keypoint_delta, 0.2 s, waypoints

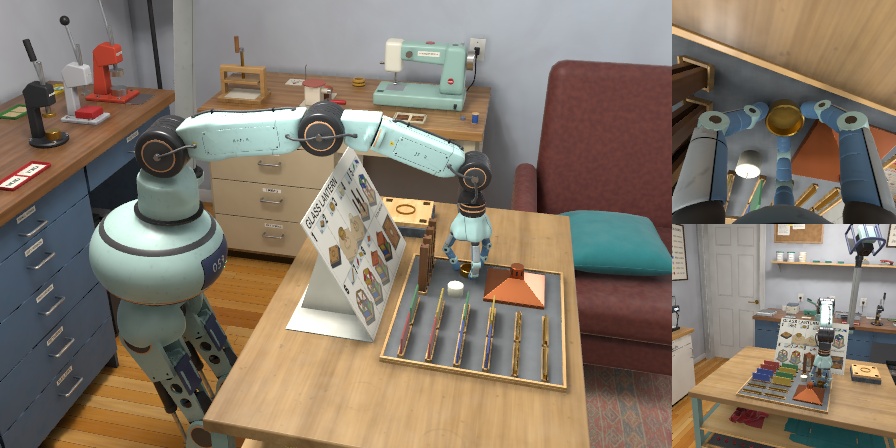R 315 895 1434, 4 100 0, 91 -4 -42, 41, tips 0 -28 147, 26 15 147, -24 14 147. Base. Camera 1780, 0 48 88, 100 0 0

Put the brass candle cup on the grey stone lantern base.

R500500500516499493485500507t500510497i489493496m512493495 B500500500
